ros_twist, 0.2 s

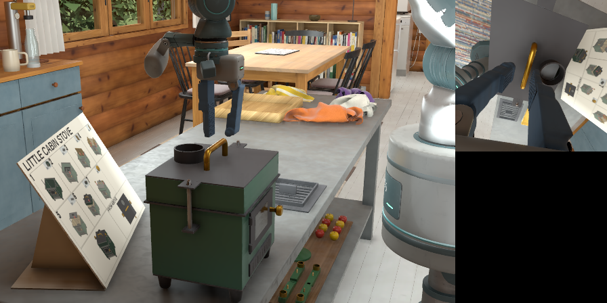R 569 207 307, 0 0 -100, 95 -30 0, 30. Base. Camera 479 1291 590, 5 -96 -29, -100 -5 0

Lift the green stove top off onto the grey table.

twist: {linear: {x: 0.001, y: 0.000, z: -0.027}, angular: {x: 0.00, y: 0.00, z: 0.00}}
gripper: {position: 0.030}
cmd_vel: {linear: {x: 0.000, y: 0.000}, angular: {z: 0.00}}
